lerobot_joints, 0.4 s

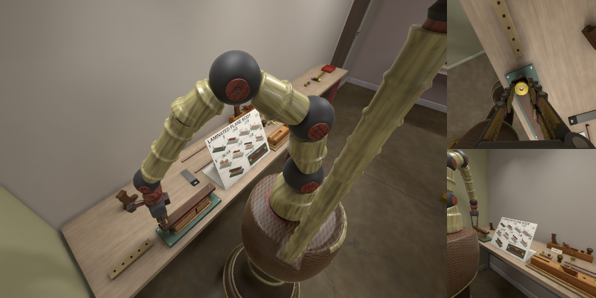R joints -35 12 39 97 0 33 158, 447 292 123, 0 0 -100, 84 -54 0, 30. Torso joints 348. Base. Camera 50 516 914, 36 -63 -69, -86 -51 2
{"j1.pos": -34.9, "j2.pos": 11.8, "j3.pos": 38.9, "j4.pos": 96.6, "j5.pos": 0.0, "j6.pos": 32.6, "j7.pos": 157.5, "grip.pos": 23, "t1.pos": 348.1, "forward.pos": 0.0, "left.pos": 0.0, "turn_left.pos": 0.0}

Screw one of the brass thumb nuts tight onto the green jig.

{"j1.pos": -34.9, "j2.pos": 11.9, "j3.pos": 38.9, "j4.pos": 96.5, "j5.pos": 0.0, "j6.pos": 32.6, "j7.pos": 164.5, "grip.pos": 34, "t1.pos": 348.0, "forward.pos": 0.1, "left.pos": 0.0, "turn_left.pos": 0.0}
